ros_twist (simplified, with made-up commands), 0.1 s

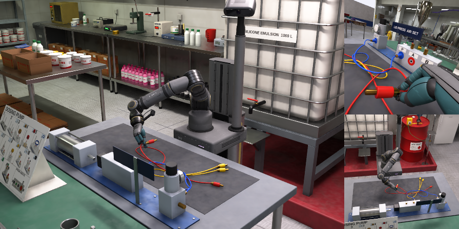R 509 62 949, -10 54 -84, 91 40 15, 0, tips 8 39 103, 15 39 104, 5 38 53. Base. Camera 1543 1315 1696, -65 -68 -34, -72 70 -2

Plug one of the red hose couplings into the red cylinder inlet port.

twist: {linear: {x: 0.001, y: -0.064, z: -0.005}, angular: {x: -0.01, y: -0.10, z: -0.70}}
gripper: {position: 0.000}
thumb: {thumb_x: 0.000, thumb_y: 0.000, thumb_z: 0.000}
index: {index_x: 0.000, index_y: 0.000, index_z: 0.000}
middle: {middle_x: 0.000, middle_y: 0.000, middle_z: 0.000}
cmd_vel: {linear: {x: 0.000, y: 0.000}, angular: {z: 0.00}}
